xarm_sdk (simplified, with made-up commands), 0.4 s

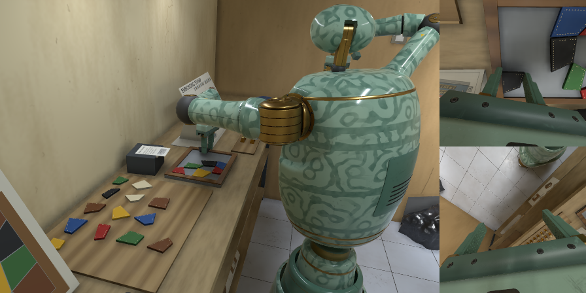R 307 -363 311, 0 0 -100, 0 100 0, 110. L 575 70 40, 0 0 -100, -37 93 0, 42. Base. Camera -384 827 585, 69 -60 -40, -64 -77 4
right.set_servo_cartesian([307.2, -362.6, 310.6, 180.0, 0.0, -180.0])
right.set_gripper_position(850)
left.set_servo_cartesian([575.5, 70.4, 39.9, -179.9, 0.1, -158.0])
left.set_gripper_position(321)
base.move(0.0, 0.0, 0.0)

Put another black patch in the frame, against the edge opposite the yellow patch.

left.set_servo_cartesian([576.1, 70.0, 32.4, -179.9, 0.1, -158.0])
left.set_gripper_position(287)
